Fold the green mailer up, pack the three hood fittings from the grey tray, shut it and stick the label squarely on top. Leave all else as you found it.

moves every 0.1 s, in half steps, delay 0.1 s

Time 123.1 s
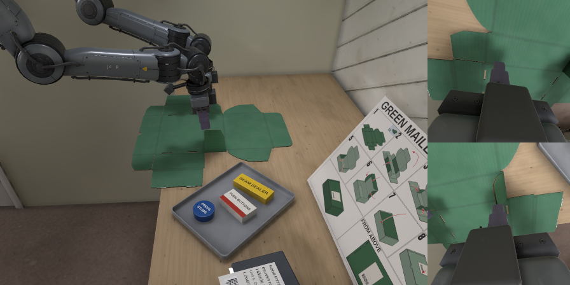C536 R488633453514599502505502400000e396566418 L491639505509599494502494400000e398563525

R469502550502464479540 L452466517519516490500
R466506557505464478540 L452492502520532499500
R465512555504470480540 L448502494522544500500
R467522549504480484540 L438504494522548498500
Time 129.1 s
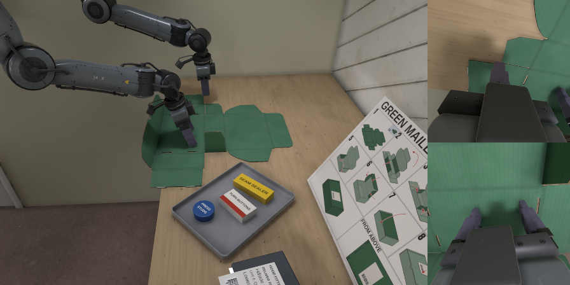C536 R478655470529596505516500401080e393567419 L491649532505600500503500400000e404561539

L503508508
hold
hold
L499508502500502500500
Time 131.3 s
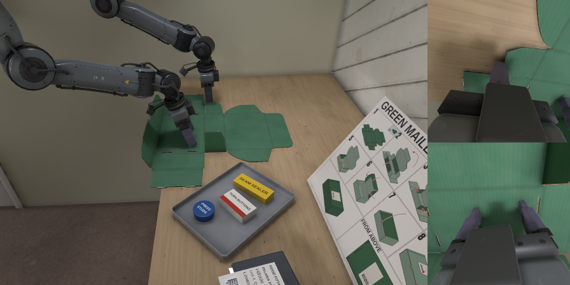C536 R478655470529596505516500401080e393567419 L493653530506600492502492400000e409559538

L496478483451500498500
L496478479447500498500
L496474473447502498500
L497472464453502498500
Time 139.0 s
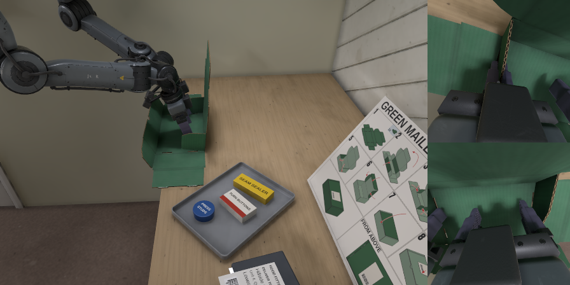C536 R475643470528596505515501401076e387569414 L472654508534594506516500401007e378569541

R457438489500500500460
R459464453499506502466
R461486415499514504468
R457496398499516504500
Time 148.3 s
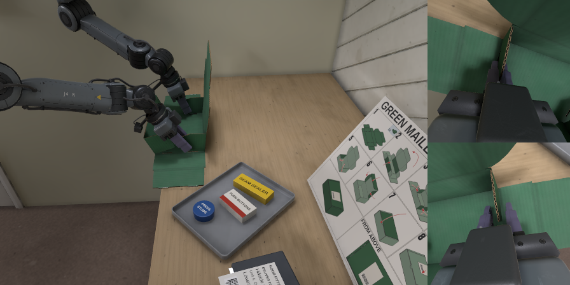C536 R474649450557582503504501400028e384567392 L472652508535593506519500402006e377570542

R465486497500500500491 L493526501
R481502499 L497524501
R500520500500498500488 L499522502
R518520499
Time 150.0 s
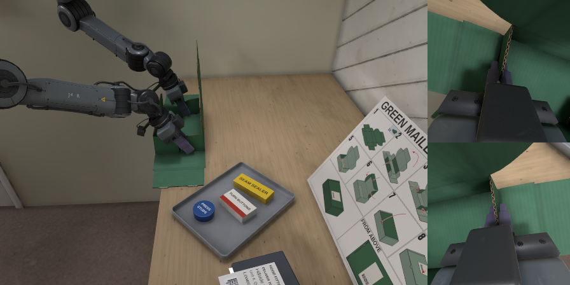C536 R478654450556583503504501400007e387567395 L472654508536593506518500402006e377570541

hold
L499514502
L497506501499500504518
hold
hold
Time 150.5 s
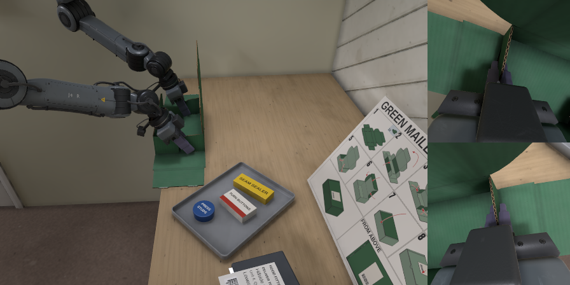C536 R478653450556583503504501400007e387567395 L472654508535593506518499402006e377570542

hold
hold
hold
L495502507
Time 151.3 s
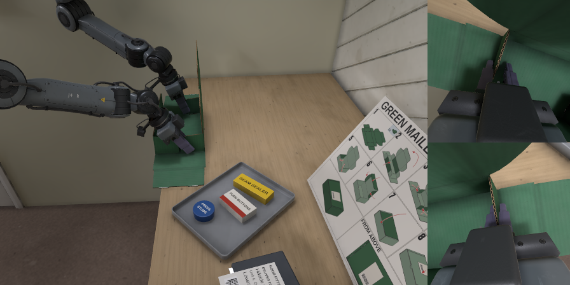C536 R478653450556583503505501400007e387567395 L471647508534594506518499402024e375570543

L498436499
L492440503500502500484
L462458515499508504500
L429476525499516508476
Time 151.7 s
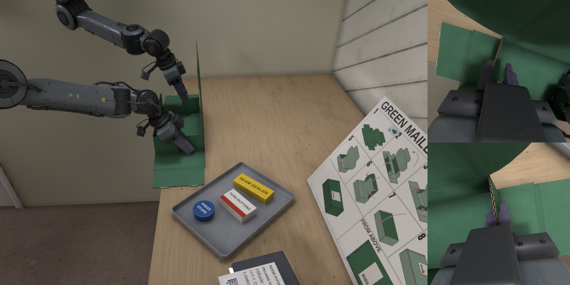C536 R478653450556583503505501400007e387567395 L468634509533594505516500401018e370570548

L414488532500518511500
L411494533501514509500
L412500536500508504500
L412506536
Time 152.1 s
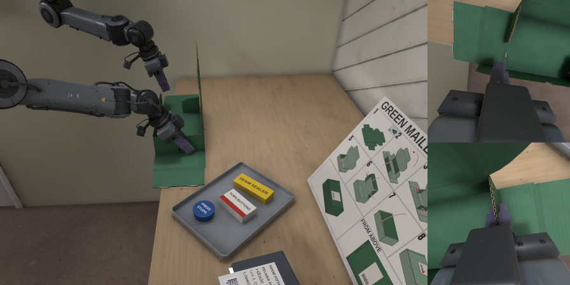C536 R478653450556583503505501400007e387567395 L449632516528596502505500400000e352568554

L413514534e426474539
L421526531e436472537
L451546519e467486517
L485562505e501502496
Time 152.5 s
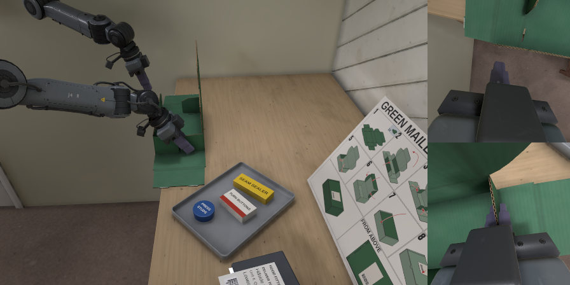C536 R478653450556583503505501400007e387567395 L433638523528596502505500400000e339563560

L509568495e521512485
L519564495e532514479
L543536506499500502500
L564508513499500504500
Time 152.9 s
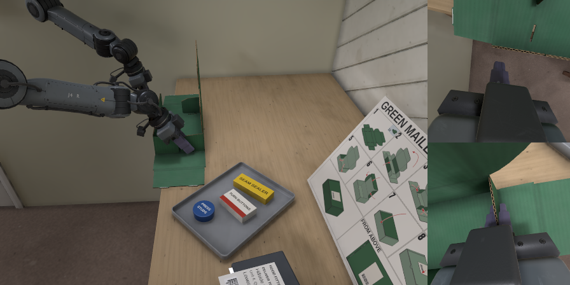C536 R478653450556583503505501400007e387567395 L439651523528596502505500400000e346566556

L575498502499500508500
L571498483500500515500
L565496462500500515500
L554494453499500513500
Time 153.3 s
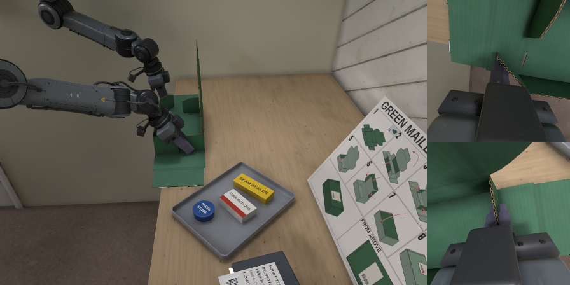C536 R478653450556583503504501400007e387567395 L455650519519598501505501400000e362570546

L530496469
L508500490
hold
hold
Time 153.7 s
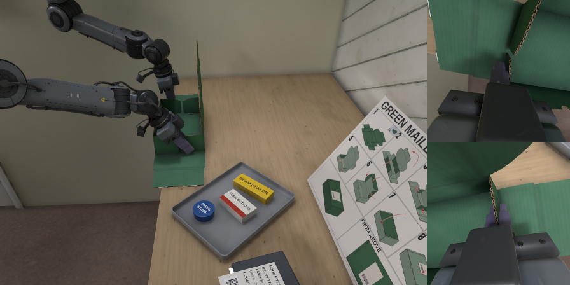C536 R478653450556583503504501400007e387567395 L458650515516599501505500400000e367570543

L507500466499500508500
L512500434500500517500
R496508500 L498498419500500517500
L470502430498500514500
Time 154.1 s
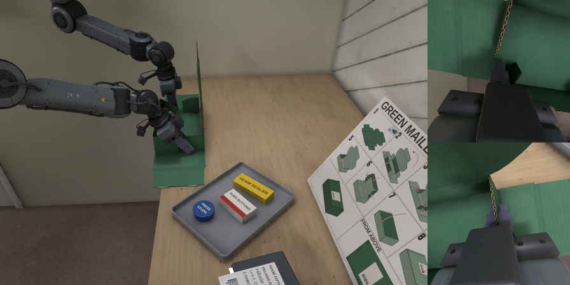C536 R478653450556583503504501400007e387567395 L459650504507600501505501400000e374570536

L459504451498500510500
L469500475
L502494505501500496500
L531488534502500490500
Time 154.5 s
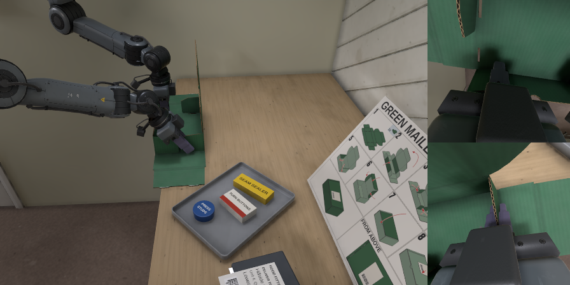C536 R478653450556583504505501400007e387567395 L454650498504600501505500400000e373570534

L536478560501500477500
L518472574499496465512
L486474576492476451500
L465476570483454439525
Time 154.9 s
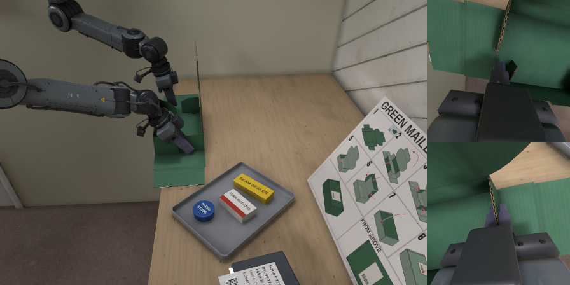C536 R478654450556583503505501400007e387567395 L459644512529596500513496401000e362570547

L450484564474442436500e367472556
L450492560468440440525
L446500558462438446500
L443512555455438452512
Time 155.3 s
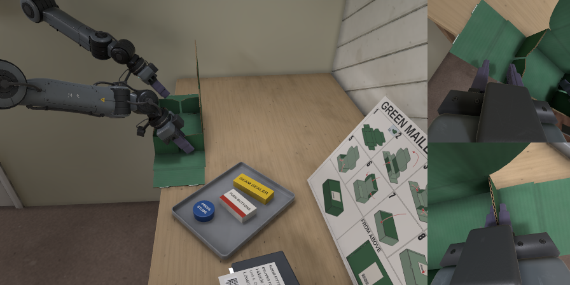C536 R478654450556583503505501400007e387567395 L448642526567574502546461420038e335563553

L441530550445440460500
L442546541436444466508
L458554528430450470500
L474556516429454473504
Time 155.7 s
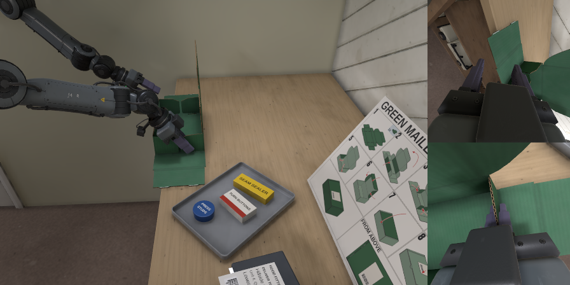C536 R478654450556583503505501400007e387567395 L437651535583555504554421472058e325560545

L492558510427456473500
L501560503422458473500
L510558502422462473500
L517556500428468475500
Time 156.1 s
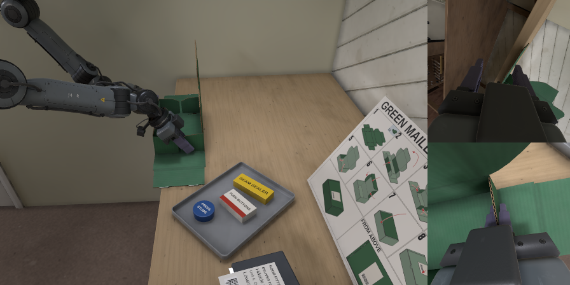C536 R478654450556583503505501400007e387567395 L437664536592539504535414538062e337566534

L535542499443476481500
L548526498461484489503
L548516498476492495500
L537510500486496497500
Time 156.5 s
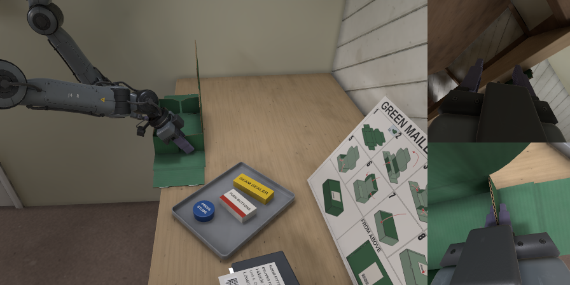C536 R478654450556583503505501400007e387567395 L447670536595531505519430568062e358570533

L519504501
L504502501
L497502501
hold
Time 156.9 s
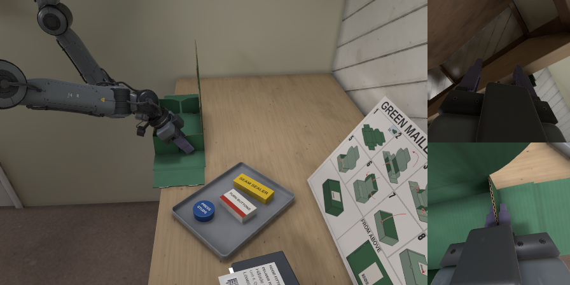C536 R478654450556583503505501400007e387567395 L449671536595530505518431570065e362571533

hold
hold
L496484500
L493464501500498500500
L491450501
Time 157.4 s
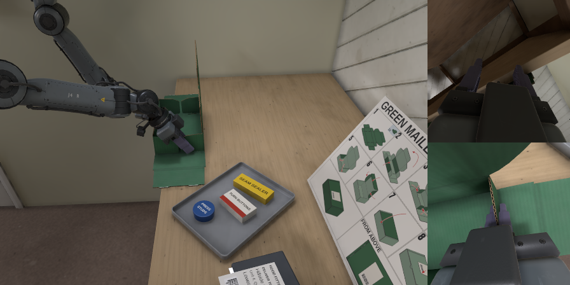C536 R478654450556583503505501400007e387567395 L449667536595530505518431570065e355570532

L496440499500498500500e420484489
L500436494e431482489
L503438488503500499500
L507442477507502499500
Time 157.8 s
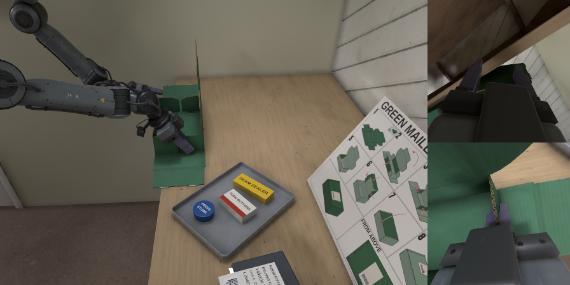C536 R478653450556583504505502400007e387567395 L449654534595531506518431570064e339566529

L511448468513504501500
L513454462527510502500
L514458460545516505500
L515466463561522509500
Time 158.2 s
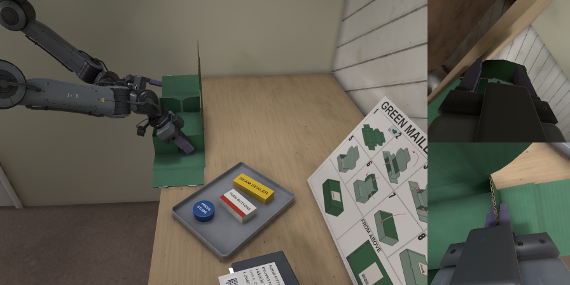C536 R478653450556583503504501400007e387567395 L451643527595532506524418553065e333564526

L516472461569524511500
L516478459569526515500
L518486455568528519503
L522494455568532525500
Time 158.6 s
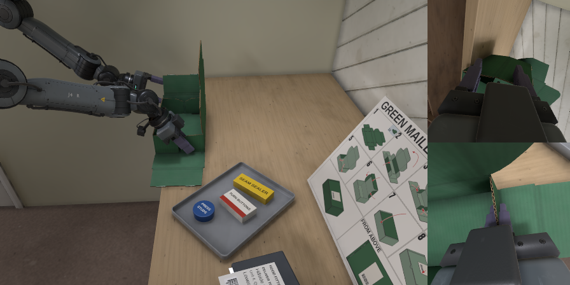C536 R478653450556583503504501400007e387567395 L454638518592538506538408500065e332563527

L526496461566532529507e525512519
L532500468560534533500e537516519
L541504469554538537504
L544508472552542538500
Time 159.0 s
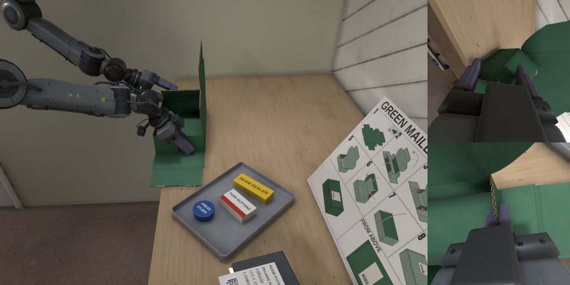C536 R478653450556583503503501400007e387567395 L462637511582557505551431448071e339566531

L538512481552544538490
L530516489550546535500
L528516490548550530482
L524518494547554528500
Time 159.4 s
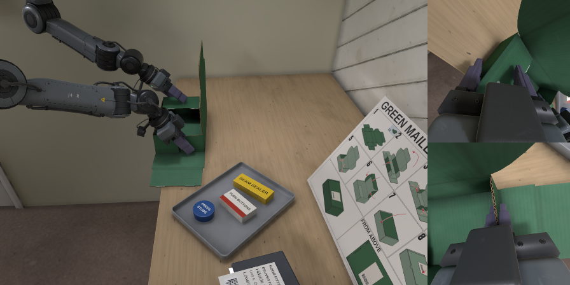C536 R479653450556583502503501400007e387567395 L469640507567574504538471412055e354570536

L526520495544554524492
L519530501534544518500
L513542501522530511495
L503548503511514504500
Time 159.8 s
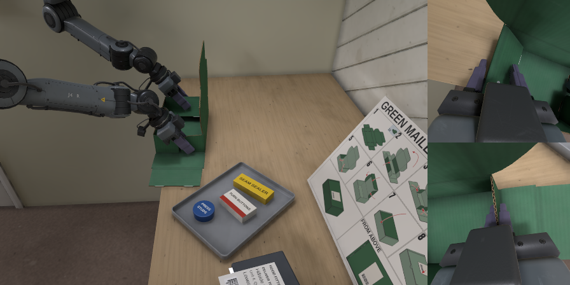C536 R479653450556583503503501400007e387567395 L474646507558581504508499400045e366570541

L499544504504504501481
L494528509
L494514509498500499465
L494508515
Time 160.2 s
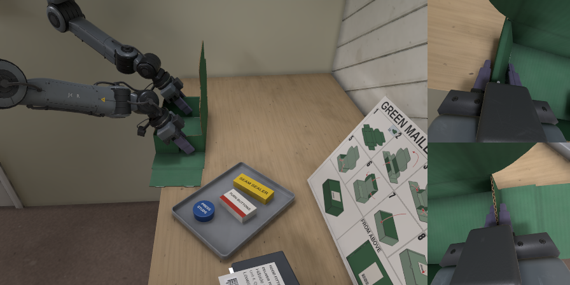C536 R479653450556583502503501400007e387567395 L474650508558581501504498400029e367570542

L493502517
L496502516
hold
hold
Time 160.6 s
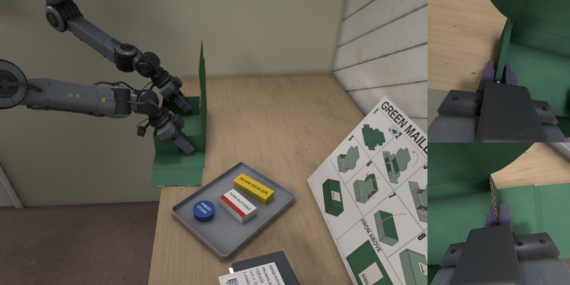C536 R478653450556583503504501400007e387567395 L473650509558581500504497400019e365570543

hold
L500504506
hold
hold
